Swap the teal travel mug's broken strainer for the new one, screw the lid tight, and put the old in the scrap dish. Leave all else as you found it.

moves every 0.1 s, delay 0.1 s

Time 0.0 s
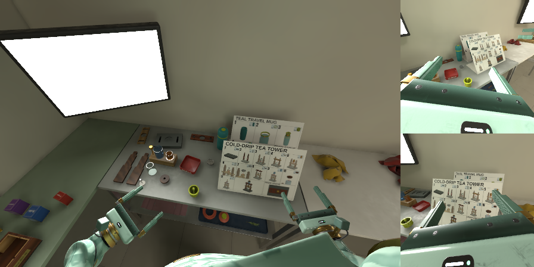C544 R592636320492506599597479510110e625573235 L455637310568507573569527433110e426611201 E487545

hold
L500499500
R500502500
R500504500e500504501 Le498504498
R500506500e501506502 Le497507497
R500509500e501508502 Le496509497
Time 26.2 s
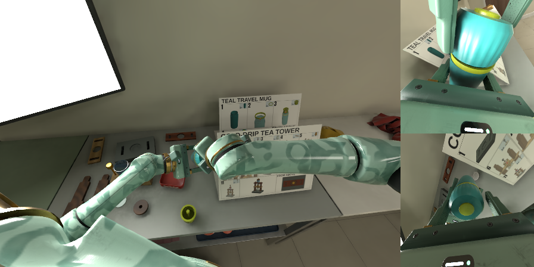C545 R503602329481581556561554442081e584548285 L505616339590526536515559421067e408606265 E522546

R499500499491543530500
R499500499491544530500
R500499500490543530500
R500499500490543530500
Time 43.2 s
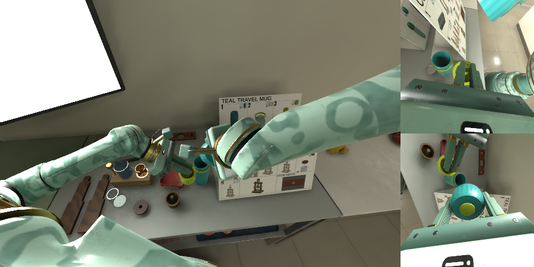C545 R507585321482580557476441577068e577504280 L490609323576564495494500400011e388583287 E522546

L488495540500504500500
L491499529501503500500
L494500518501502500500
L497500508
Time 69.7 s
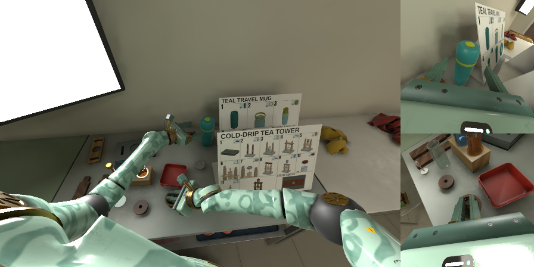C545 R468649316428562530538499593012e566580277 L495624386575526561563500422084e424607287 E522546

R500486500
R499479501500502500500
R498474505500504500500
R495473512500507500500
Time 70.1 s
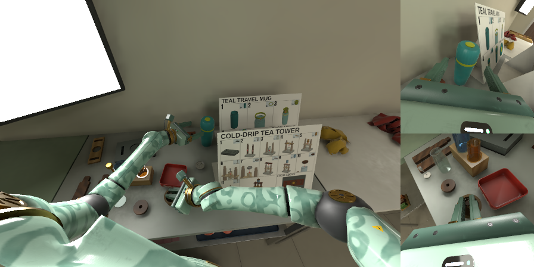C545 R468643317428562531540499592012e568578277 L495624386575526561563500422084e424607287 E522546

R493476520499510499500
R493482529499514499500e487506499
R495488535500515500500
R499494538501515500500
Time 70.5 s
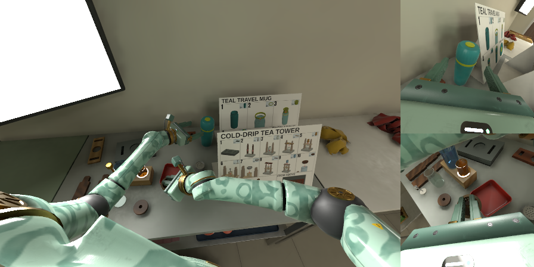C545 R465633327435563542554501584012e566578278 L495624386575526561563500422084e424607287 E522546

R502498539502514500500
R503502533502511501500
R503505525501508501500
R503507514
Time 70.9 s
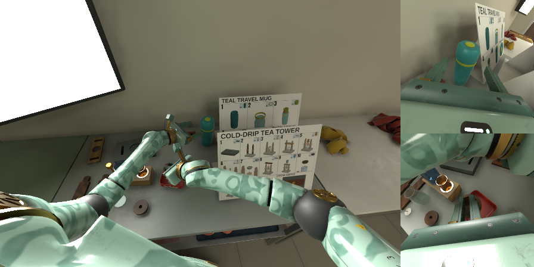C545 R466633342443562554568500573012e558579278 L495624386575526561563500422084e424607287 E522546

R501509505501502500500
hold
hold
hold
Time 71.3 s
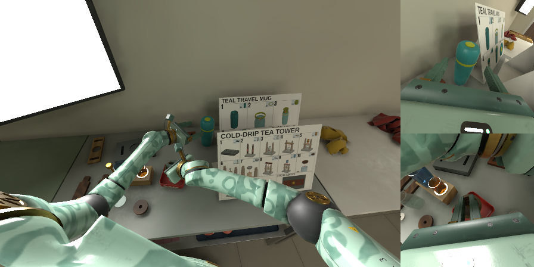C545 R466636345445562556571499571012e555581277 L495624386575526561563500422084e424607287 E522546

hold
R501507500
R501515501499499500500
R499523500
R500526500
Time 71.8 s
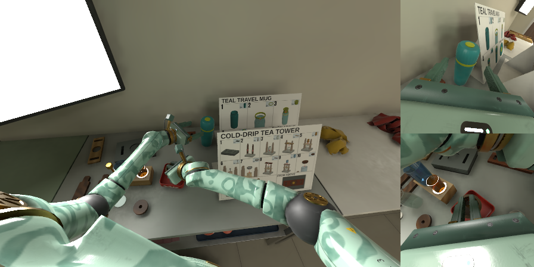C545 R467639345444562555570500571012e554581277 L495624386575526561563500422084e424607287 E522546

R500521500
R500512499
R500505499
hold
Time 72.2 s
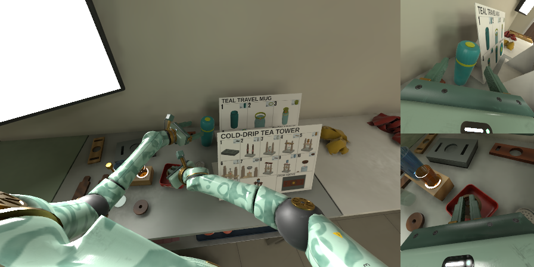C545 R466648345444562555570500571012e549583275 L495624386575526561563500422084e424607287 E522546

hold
R500503500
R500505500500500500522
hold
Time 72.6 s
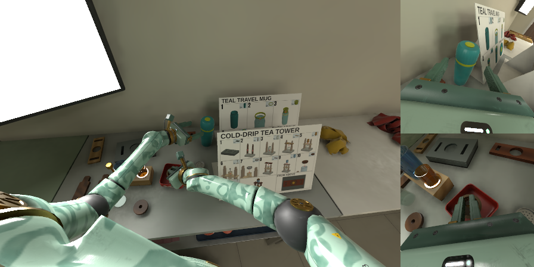C545 R466649345444562555570500572012e548584275 L494624386575526561563500422084e424607287 E522546

hold
hold
R501498499
R501492499
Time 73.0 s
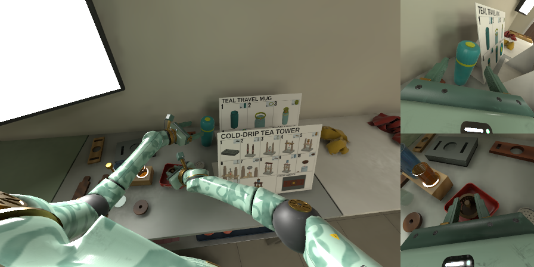C545 R466650345444562555570500571034e548584274 L495624386575526561563500422084e424607287 E522546

R501485499500500500508
R504473496
R509462491500500501514e532495503
R514459486e536495501
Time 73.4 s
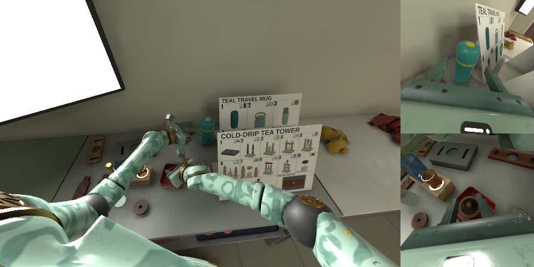C545 R468641344444562555570500571055e554583276 L495624386575526560563500422084e424607287 E522546

R516461484500500500504e535493501
R513471487e526494501
R508482492
R503491496
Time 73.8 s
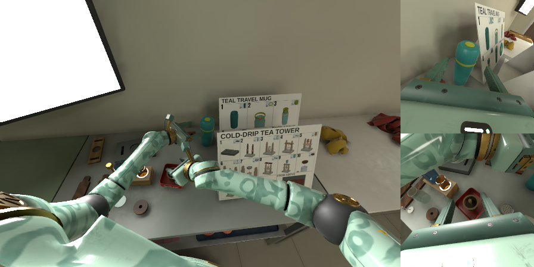C545 R474627338444562555570500571060e567580276 L495624386575526561563500422084e424607287 E522546

hold
hold
hold
hold
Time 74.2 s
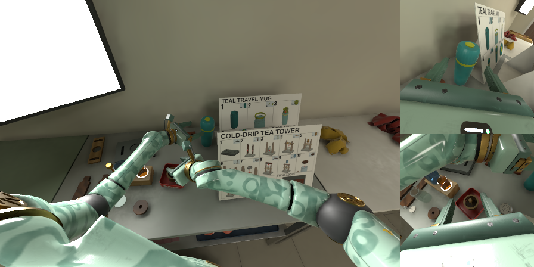C545 R474625338444562555570500571060e569580276 L495624386575526561563500422084e424607287 E522546

hold
hold
hold
hold
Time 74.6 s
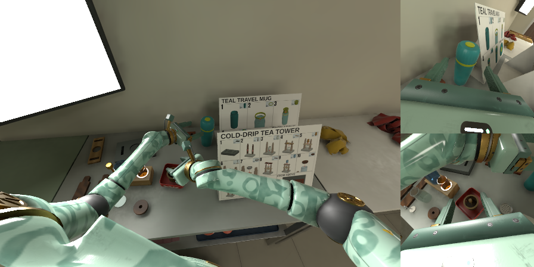C545 R474625338444562555570500571060e569580276 L495624386575526561563500422084e424607287 E522546

hold
hold
hold
hold
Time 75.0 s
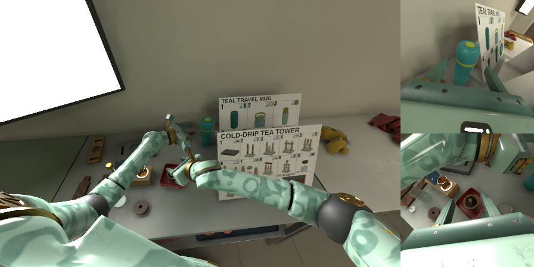C545 R474625338444562555570500571060e569580276 L495624386575526561563500422084e424607287 E522546

done
